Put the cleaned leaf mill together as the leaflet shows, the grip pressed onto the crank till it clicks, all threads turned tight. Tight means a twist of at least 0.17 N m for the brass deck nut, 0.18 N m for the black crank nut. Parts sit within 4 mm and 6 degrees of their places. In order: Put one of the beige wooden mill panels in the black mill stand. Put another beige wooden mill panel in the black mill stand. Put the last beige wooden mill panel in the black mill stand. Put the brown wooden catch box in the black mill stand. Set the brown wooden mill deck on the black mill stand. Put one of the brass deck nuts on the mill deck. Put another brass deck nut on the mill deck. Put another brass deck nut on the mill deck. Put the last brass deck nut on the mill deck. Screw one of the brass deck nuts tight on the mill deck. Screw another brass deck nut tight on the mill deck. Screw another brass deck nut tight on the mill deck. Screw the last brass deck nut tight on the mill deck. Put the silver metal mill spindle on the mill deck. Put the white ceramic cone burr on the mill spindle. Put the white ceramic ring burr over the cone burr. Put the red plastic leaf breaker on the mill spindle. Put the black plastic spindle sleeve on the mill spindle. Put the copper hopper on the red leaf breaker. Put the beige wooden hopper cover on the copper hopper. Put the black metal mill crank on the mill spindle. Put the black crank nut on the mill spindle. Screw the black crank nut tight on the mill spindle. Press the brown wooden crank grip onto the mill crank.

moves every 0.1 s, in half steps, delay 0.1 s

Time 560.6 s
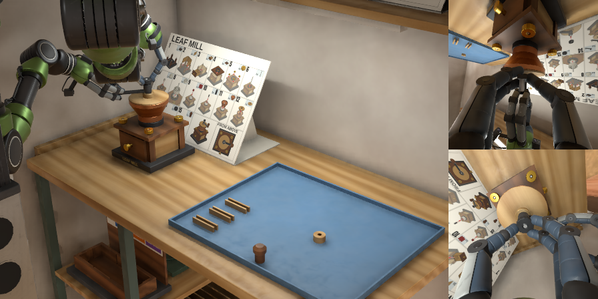C526 R443663700496600499404496471013t500485643i512520647m488510644e438615610 L423672697582557502498500600004t500513645i512493646m488491645e368666596

Rt500499500i500499499m500507502
R501496494500518498500t500498500i500500499m500508502
R499496494500498500500t500497500i500501499m500509501
R499498494500468500500t500497500i500501500m500507501
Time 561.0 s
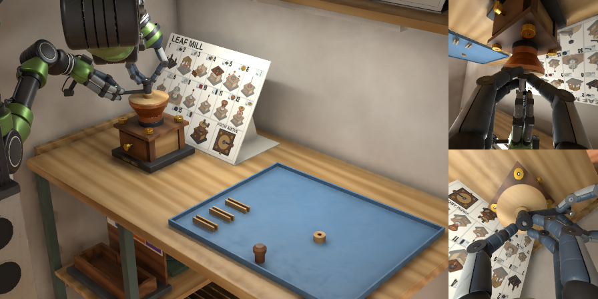C526 R443663700497600500400497497020t500482643i512523647m488516645e437610613 L423672697582557502498500600004t500513645i512493646m488490645e368666596

R500498496500436500500i500501500
R500500498500410500500
R500500498500400500500t500500502i500496500m500497501
R502498498500420500500t500507502i500489500m500491501
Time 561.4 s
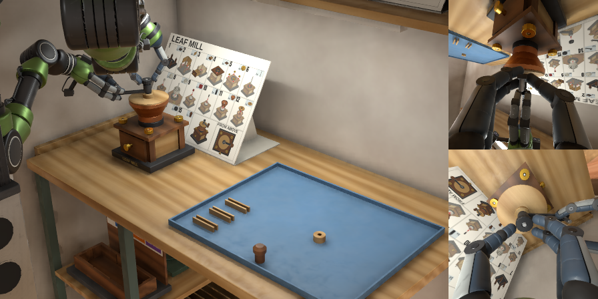C526 R443663700496600498407496465026t500480643i512523647m488521646e438619608 L423672697582557502498500600004t500512645i512493646m488490645e368666596

Rt500507499i500492498m500493498
Rt500517492i500485494m500486494
Rt500523486i500478489m500482490
R502498498502500500500t500521488m500483492
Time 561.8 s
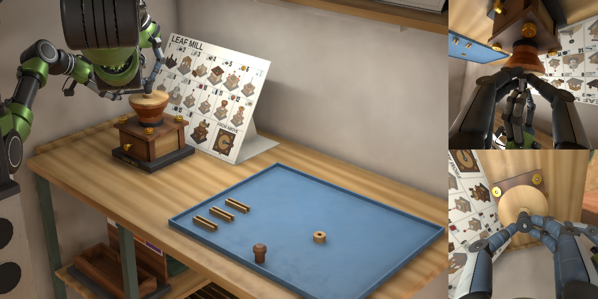C526 R443663700497600497420496440016t500484644i512521647m488515645e439623606 L423672697582557502498500600004t500512645i512492646m488490645e368666596

R502496498502510500500t500523488i500474489m500481492
R502494496502538500500t500522489i500474490
R502494496500568500500
R502496496500594500500m500482493
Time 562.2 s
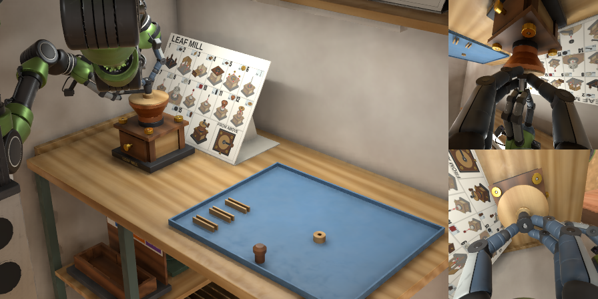C526 R443663700497600498415496448014t500485643i512520646m488512644e439621607 L423672697582557502498500600004t500512645i512492646m488490645e368666596

R502494496500602498500t500520491i500475490m500490496
R502494496500580498500t500515494i500477492m500498500
Rt500518492i500474490m500498499
R501496494500522498500t500517492i500473489m500494497
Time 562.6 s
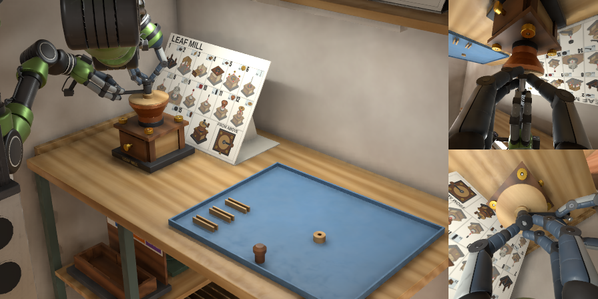C526 R443663700496600500400496493008t500488642i512521647m488504642e437609613 L422672697582557502498500600004t500512645i512493646m488490646e368666596

Rt500512495i500478491m500497498
Rt500506498i500482493m500502501
R499496494t500508497i500480492m500503502
Rt500505498i500486495
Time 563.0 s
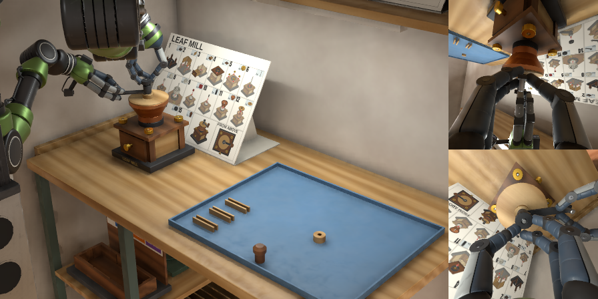C526 R443663700497600500400497499007t500487643i512520647m488503641e437608613 L423672697582557502498500600004t500512645i512493646m488490646e368666596

R500496496500502500500t500502499i500496499m500499499
Rt500500499i500501500m500498498
R500498496500504500500t500499499i500503500m500500498
R501498494500504500500t500498500i500504500m500502500
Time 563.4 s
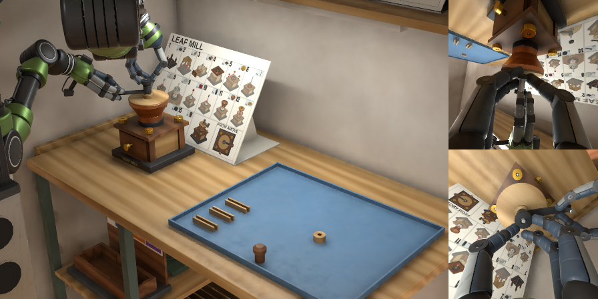C526 R443663700497600500400497500010t500485643i512522647m488503640e437608614 L422672697582557502498500600004t500512645i512493646m488490646e368666596

Rt500497500i500504500m500504501
Rt500491502m500515504
Rt500489503i500501500m500517505
Rt500489502m500515504
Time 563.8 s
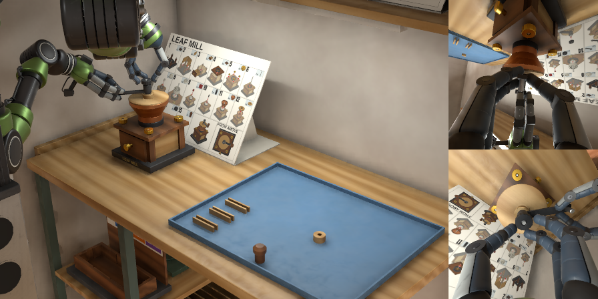C526 R443662699497600500400497501025t500478644i512526647m488514644e437607614 L423672697582557502498500600004t500512645i512492646m488490645e368666596

Rt500496501i500499500m500510503
Rt500501500
Rt500502500 Lt500494498i500503499
Lt500498500i500501500m500502500
Rm500501500 Lt500501500i500499500m500499500
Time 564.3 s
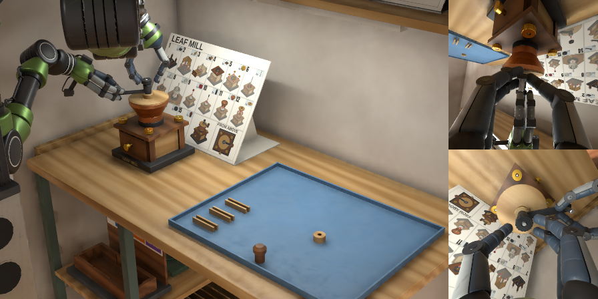C526 R443663699497600500400497502033t500474645i512525647m488524646e437607614 L423672697582557502498500600004t500512645i512492647m488490645e368666596

Lt500502500i500498500m500498500
Lt500503499i500497499m500496500
Lt500504500i500496500m500495501
R500498496 Lt500512500i500484499m500485501
Lt500510501i500486500m500486501
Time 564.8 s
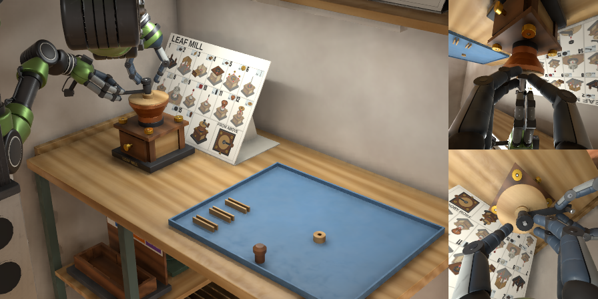C526 R443663700497600500400497502033t500474645i512525647m488524646e437607614 L423672697582557502498500600013t500517645i512488647m488486646e368666596

Lm500491500
Lm500497500
Li500499500
hold
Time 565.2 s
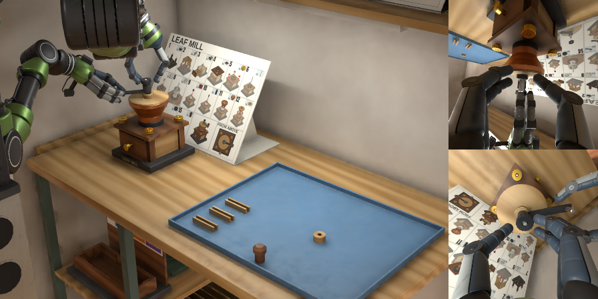C526 R443663700497600500400497502033t500474645i512525647m488524646e437607614 L423672697582557502498500600033t500525646i512475646m488475646e368666596

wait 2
L496496496
L480484496
L461472496
L443458495500502498500
L437448490500504498500
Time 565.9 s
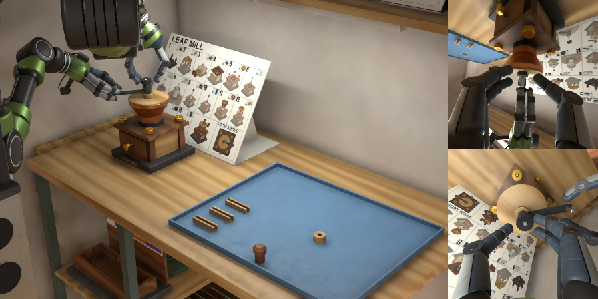C526 R443663700497600500400497502033t500474645i512525647m488524646e437607614 L418669697582557502498500600033t500525646i512475646m488475646e368666597

L457436466499514492500
L488428437501526488500
L526424411500536484500
L552426395502542480500
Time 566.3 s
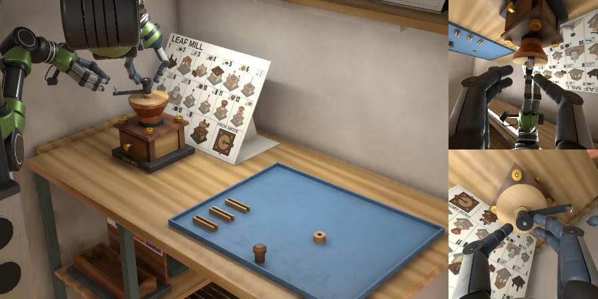C526 R443663700497600500400497502033t500474645i512525647m488524646e437607614 L414658690585553493508500600033t500526646i512475646m488475646e369666597

L562434386502544480500
L560444386502544480500
L547462399502538484500
L532478419503530486500
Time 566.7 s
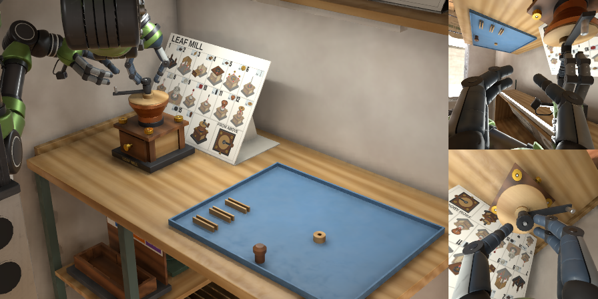C526 R443663699497600500400497502033t500474645i512525647m488524646e437607614 L423649672586545475530497595033t500526646i512475646m488475646e369666593

L519490446
L509496469501510494500
hold
hold
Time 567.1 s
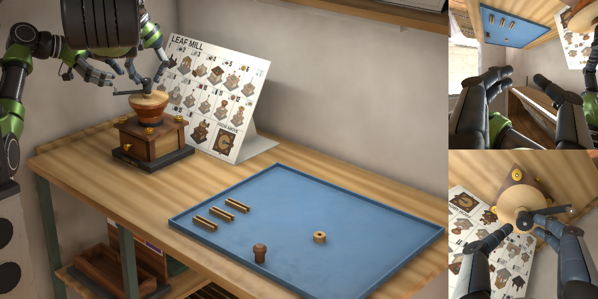C526 R443663699497600500400497502033t500474645i512525647m488524646e437607614 L426648666585541468537494593033t500526646i512475646m488475646e368666590

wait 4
L500500496
hold
hold
hold
R499496490500494500500
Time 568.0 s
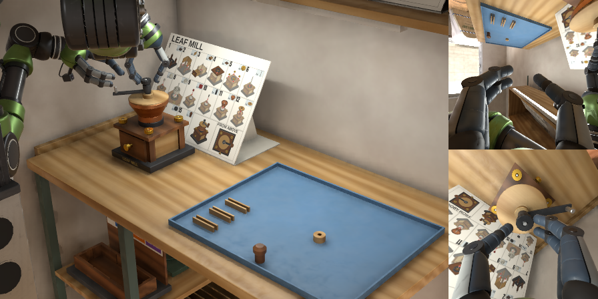C526 R443663700497600500400497502033t500474645i512525647m488524646e437607614 L426648666585541468537494593033t500526646i512475646m488475646e368665590

R498496484500488500500t500504500i500495499m500496500
R498496482500486500500i500494499m500495500
Rt500505500
Rt500505500i500495500m500495500
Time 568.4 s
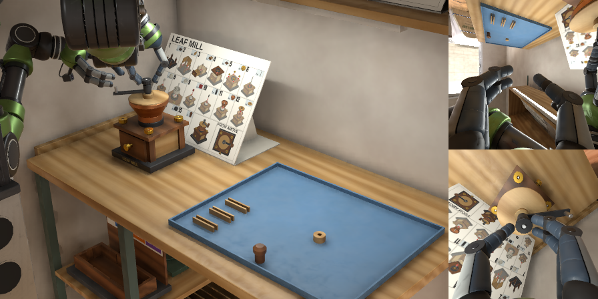C526 R443662698497600500400497496025t500478645i512520646m488520646e437612611 L426648666585541468537494593033t500525646i512475646m488475646e368665590

R499498494500494500500t500504500i500496500m500495500
R500498498500468500500t500501500i500499500m500499500
R500498498500434500500t500506497i500496498m500496498
R500498498500408500500t500512495i500492497m500492497
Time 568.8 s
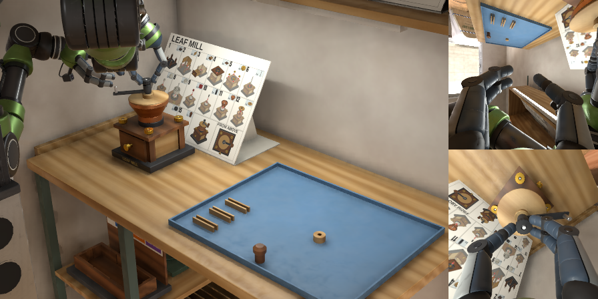C526 R442662698497600499402496482020t500481645i512518646m488518647e437616610 L426648666585541468537494593033t500526646i512475646m488475646e368665590

R502498496502394500500t500514494i500490496m500489496
R500498496502390500500i500489496
R500496498502388500500t500512496
R500496498502386500500
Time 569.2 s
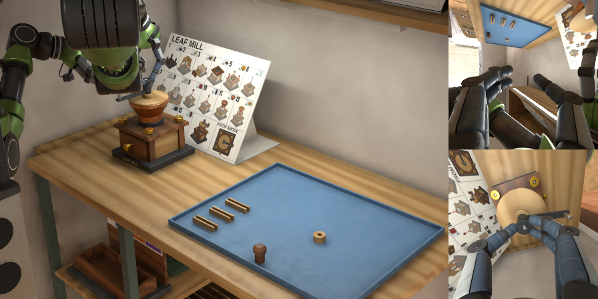C526 R442662698497600497427496431017t500483644i512517646m488517646e439626604 L426648666585541468537494593033t500526646i512475646m488475646e368665590

R500496498502392500500t500509497i500492498m500492498
R500496498502418500500t500503499i500497499m500497499
Rt500499500i500501500m500501500
Rt500498500i500502500m500502500
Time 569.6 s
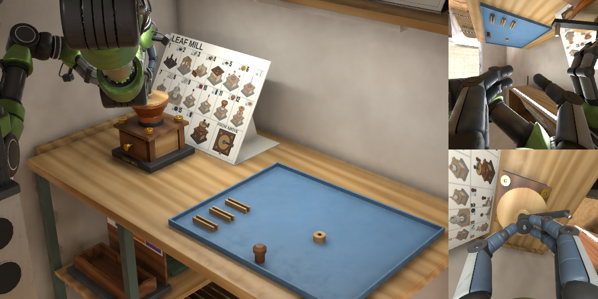C526 R442662698499600496469496405020t500481645i512518646m488518646e442631601 L426648666585541468537494593033t500526646i512475646m488475646e368665590

R500498498502500500500t500497500i500503500m500503500
R502498496500532500500t500497500i500504500m500504500
R502498496500566500500
R502498496500594500500t500498500m500503500
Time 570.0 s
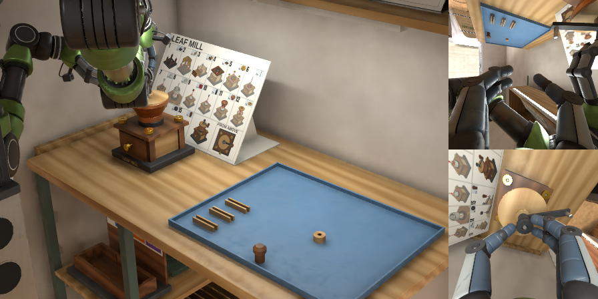C526 R442662698499600496458496409027t500478645i512522646m488522646e442630601 L426648666585541468537494593033t500526646i512475646m488475646e368665590

R502498496502606500500t500498500i500502500
R502498496502612500500t500497500
R502498496502612498500t500497501m500501500
R502498496500612498500i500501500
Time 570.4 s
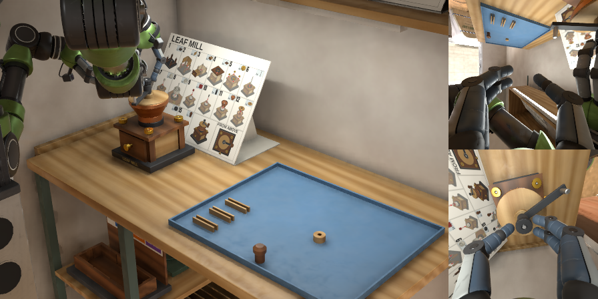C526 R442662698496600498415496448031t500476645i512524646m488524647e439624605 L426648666585541468537494593033t500526646i512475646m488475646e368665590

R502498496500606498500t500503500i500497500m500496500
R502496496500578498500t500505500i500496500m500495500
hold
Rt500504500i500496500m500495500
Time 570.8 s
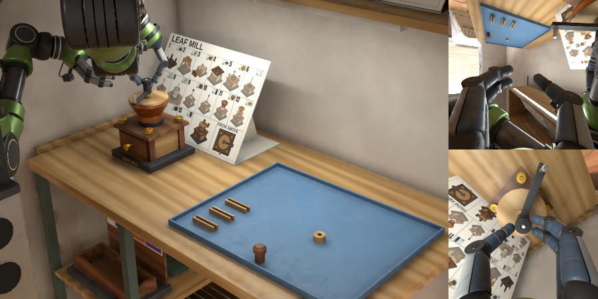C526 R443662698496600500400496491024t500479645i512521646m488520647e437614611 L426648666585541468537494593033t500526646i512475646m488475646e368665590

R502496496500502500500t500504500i500496500m500496500
R500498496500470500500t500501500i500496500
R500498498500436500500t500503499i500498499m500498499
R500498498500408500500t500508497i500494498m500495498
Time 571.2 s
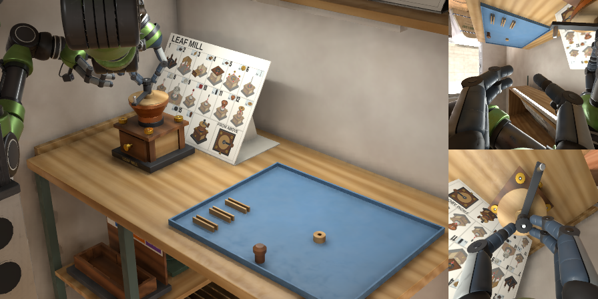C526 R443662698496600499402496481021t500480645i512519647m488516646e437616609 L426648666585541468537494593033t500526646i512475646m488475646e368665590

R500498498500394500500t500514494i500490496m500491496
R500498498502388500500i500489496
R500496498502386500500t500513495i500488496m500490497
R500496498502386500500m500491497
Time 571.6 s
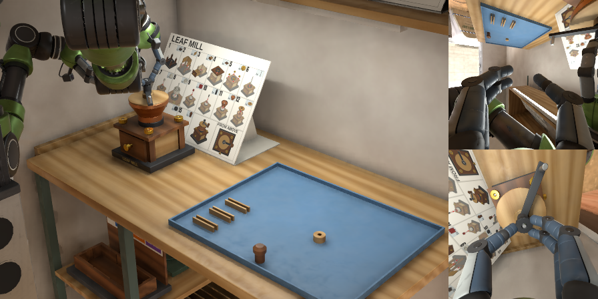C526 R442662698497600497428496431017t500483644i512519646m488515645e440626604 L426648666585541468537494593033t500526646i512475646m488475646e368665590

R500496498502392500500
R500496498502420500500
R502496498502452500500t500509497i500491497m500493498
Rt500503499i500497499m500498499
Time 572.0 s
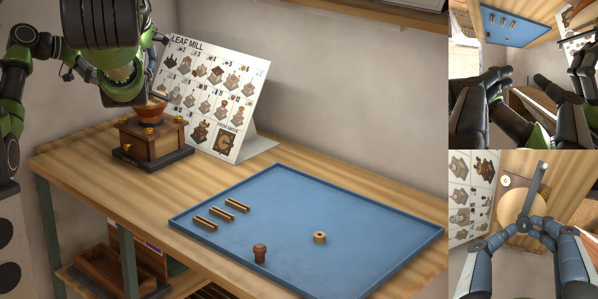C526 R442662698499600496468496405017t500483644i512519646m488515646e443631601 L426648666585541468537494593033t500526646i512475646m488475646e368665590

R500496498502494502500t500499500i500501500m500501500
R500496498502498500500t500498500i500502500m500502500
Rt500497500i500503500m500503500
R500498496500498500500t500496500i500504500m500504500
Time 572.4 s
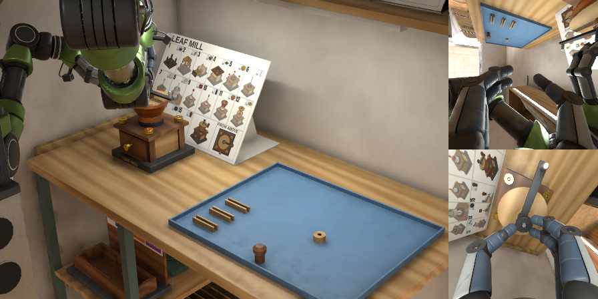C526 R442662698499600497471497404022t500480645i512521646m488517646e443631600 L426648666585541468537494593033t500526646i512475646m488475646e368665590

Rt500497500
Rt500497500i500502500m500505500
Rm500505500
Rt500498501
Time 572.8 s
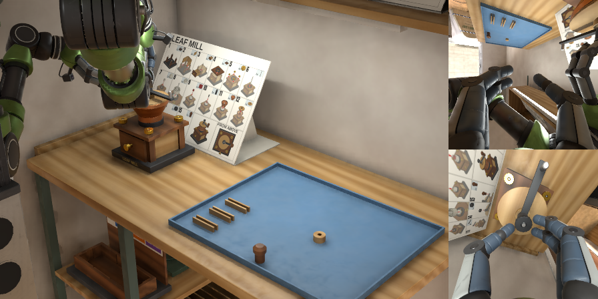C526 R442662698499600496472496404030t500476645i512524647m488522646e443631600 L426648666585541468537494593033t500526646i512475646m488475646e368665590

Rm500502501
hold
R506498495500502500500t500499500
R510498495t500504500i500496500m500496500
Rt500505500i500495500m500495500
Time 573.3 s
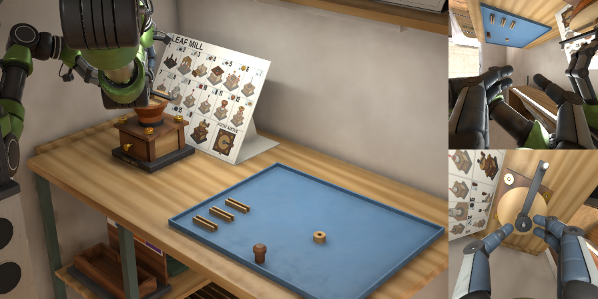C526 R443662698499600496472496404031t500475645i512524646m488523647e443631600 L426648666585541468537494593033t500526646i512475646m488475646e368665590

Rt500505500m500495500
Rt500505500i500495500m500495500
R502498498502506500500t500501500i500499500m500499500
R502498498500536500500t500506498i500496499m500496499
